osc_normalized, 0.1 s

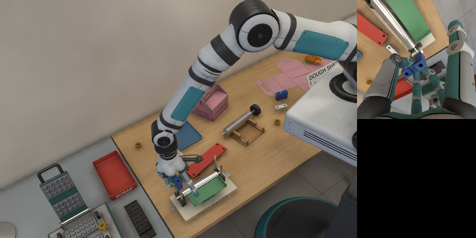R 417 471 933, -1 -1 -100, 25 97 -1, 16, tips 0 -18 146, 94 -30 143, 9 12 147, -9 13 146, -89 -29 145. Base. Camera -137 824 1846, 58 -44 -69, -69 -71 -13

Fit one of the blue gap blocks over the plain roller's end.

[-0.001, -0.002, -0.027, 0.000, 0.000, 0.000, 0.98, 0.000, 0.000, 0.000, 0.000, 0.000, 0.000, 0.000, 0.000, 0.000, 0.000, 0.000, 0.000, 0.000, 0.000, 0.000, 0.000, 0.000, 0.000]
